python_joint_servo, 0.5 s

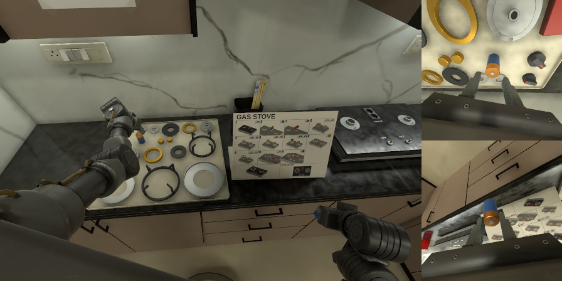R joints -8 5 -4 138 11 -96 -4, 420 -271 188, 56 0 -83, -1 100 0, 32. L joints 45 11 35 47 19 -72 -54, 667 526 85, 34 0 -94, -1 100 0, 47. Torso joints 938. Base. Camera 125 19 770, 63 16 -76, 25 -97 0
right.servo_j([-0.138, 0.093, -0.073, 2.416, 0.184, -1.681, -0.073])
right.gripper.move(0.032)
left.servo_j([0.779, 0.187, 0.614, 0.819, 0.335, -1.255, -0.939])
left.gripper.move(0.047)
torso.move(0.938)
base.move(0.000, 0.000, 0.000)

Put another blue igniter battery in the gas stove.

right.servo_j([-0.138, 0.093, -0.073, 2.417, 0.183, -1.682, -0.071])
right.gripper.move(0.026)
left.servo_j([0.785, 0.194, 0.643, 0.735, 0.299, -1.176, -0.926])
